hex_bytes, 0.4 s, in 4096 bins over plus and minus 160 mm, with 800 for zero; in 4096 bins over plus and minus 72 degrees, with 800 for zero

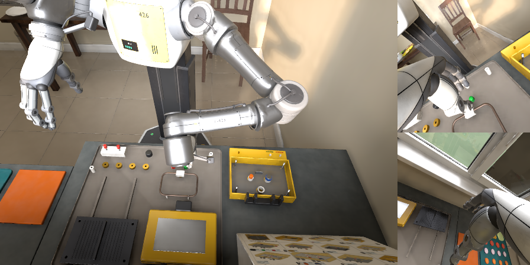R -320 394 411, 0 100 0, -30 0 -95, 104, tips 9 -10 133, 25 112 135, 7 113 135, -11 113 131. L -32 723 472, 1 100 0, -4 0 -100, 31, tips 15 -27 134, 26 -74 135, 7 -74 135, -11 -43 71. Base. Camera 836, 0 77 64, 100 0 0

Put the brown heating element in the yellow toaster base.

7FF7FC7FE8008008000008008008008008008008008008008008008006348759EA7FE800806B3F800800800800800800800800800800800800800800800
